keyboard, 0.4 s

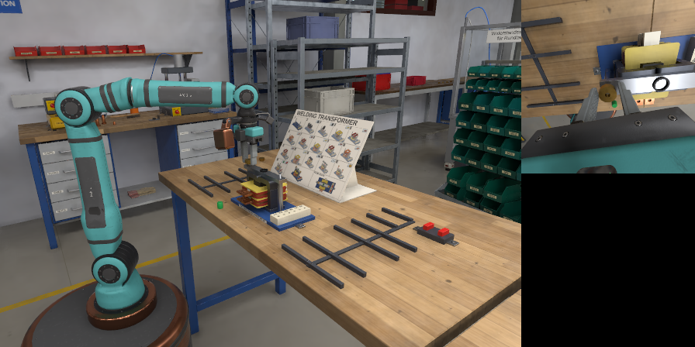R -50 350 1222, 0 100 0, 64 0 -77, 36. Base. Camera 495, -1 31 95, 100 3 0

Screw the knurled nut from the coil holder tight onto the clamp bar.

> s1 q48
